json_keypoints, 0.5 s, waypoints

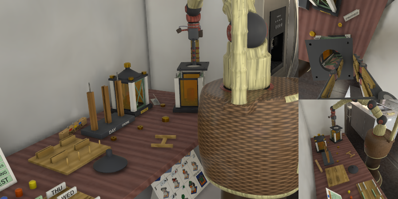R 564 -532 253, 0 0 -100, 42 -91 0, 34. Base. Camera -476 1175 697, 60 -74 -31, -79 -61 -7
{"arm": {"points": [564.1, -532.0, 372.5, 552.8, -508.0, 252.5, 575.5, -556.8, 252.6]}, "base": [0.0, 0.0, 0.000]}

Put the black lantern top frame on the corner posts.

{"arm": {"points": [581.2, -524.8, 364.5, 572.2, -506.4, 244.5, 589.5, -543.6, 244.5]}, "base": [0.1, 0.1, 0.000]}
